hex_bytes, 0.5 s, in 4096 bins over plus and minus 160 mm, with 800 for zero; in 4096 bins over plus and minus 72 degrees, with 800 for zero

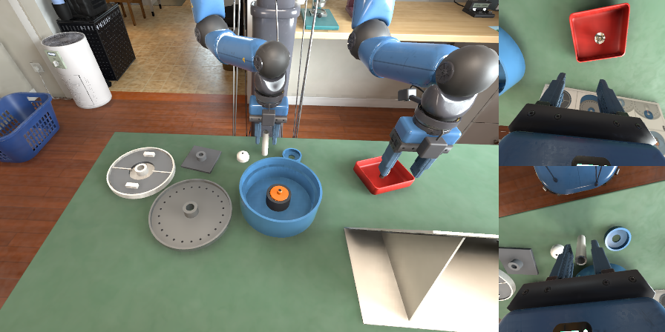R 50 462 536, 0 100 0, 100 0 -5, 36. L 334 405 369, -1 100 0, 100 1 -6, 60. Base. Camera 524, 0 73 68, 100 -1 0

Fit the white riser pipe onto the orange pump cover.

7FC801807800800800FFF8008008008008008005D7800800800
